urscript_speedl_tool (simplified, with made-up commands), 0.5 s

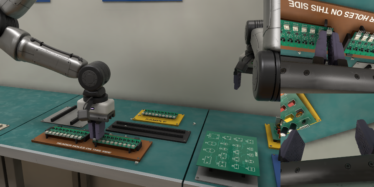R 364 234 868, 8 99 11, -83 0 56, 94. L -125 346 760, 0 100 1, -94 0 33, 7. Base. Camera 1186, 0 28 96, 100 0 0

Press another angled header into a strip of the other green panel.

right: speedl(in_tool([0.000, 0.000, 0.000, 0.00, 0.00, 0.00]), a=5)
right: rq_move(0)
left: speedl(in_tool([0.000, 0.001, 0.003, 0.01, 0.02, 0.00]), a=5)
left: rq_move(221)
set_base([0.000, 0.000, 0.000])
